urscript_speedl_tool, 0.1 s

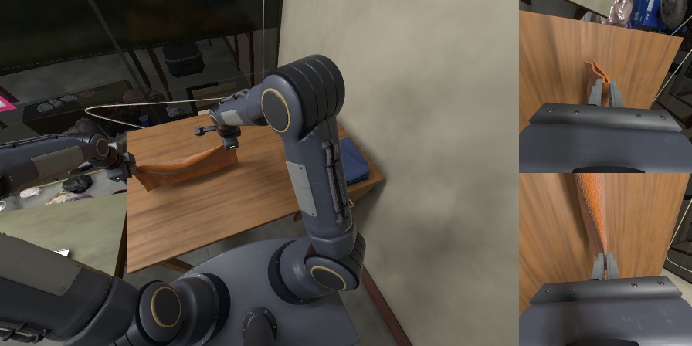R -122 569 501, -12 94 33, -33 -35 88, 4. L -452 570 377, -12 94 33, -34 -35 88, 13. Base. Head -17 57. Camera 1505, 0 84 54, 100 0 0

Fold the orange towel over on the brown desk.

speedl(in_tool([-0.064, 0.003, 0.009, -0.07, 0.00, 0.00]), a=5) # right
rq_move(255) # right
speedl(in_tool([-0.046, 0.013, 0.006, -0.10, -0.06, 0.05]), a=5) # left
rq_move(239) # left
set_base([0.000, 0.000, 0.00])
set_head([0.00, 0.00])
